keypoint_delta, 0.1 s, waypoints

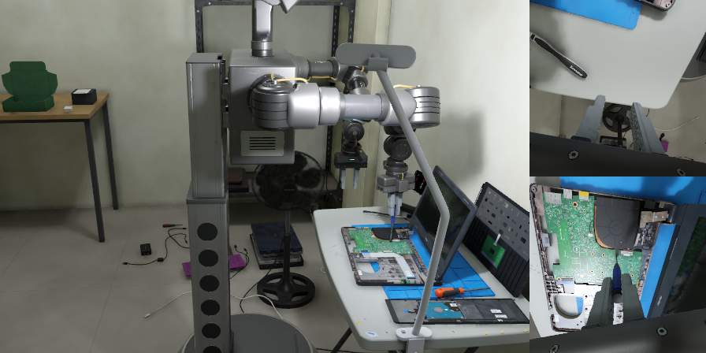R 415 679 1461, 2 100 -8, 94 1 34, 11. L 309 688 1701, 0 100 0, -100 0 -8, 33. Base. Camera 803, 0 36 93, 100 -1 0

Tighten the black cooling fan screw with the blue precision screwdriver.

R506502500498500519477500482 L500500500501500501501500500 B500500501
